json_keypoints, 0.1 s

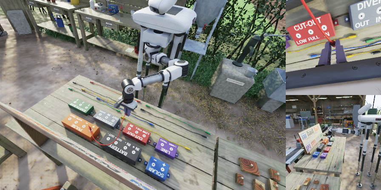R 758 61 159, 8 3 -100, -8 -100 -4, 12. Base. Camera 1208 311 854, -67 -24 -71, -42 90 9
{"arm": {"points": [748.8, 57.2, 278.5, 759.4, 77.0, 159.6, 757.0, 45.6, 158.3]}, "base": [0.0, 0.0, 0.000]}

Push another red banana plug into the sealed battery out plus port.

{"arm": {"points": [787.0, 71.2, 266.1, 825.6, 83.1, 152.7, 824.6, 62.7, 152.0]}, "base": [0.0, 0.1, 0.000]}
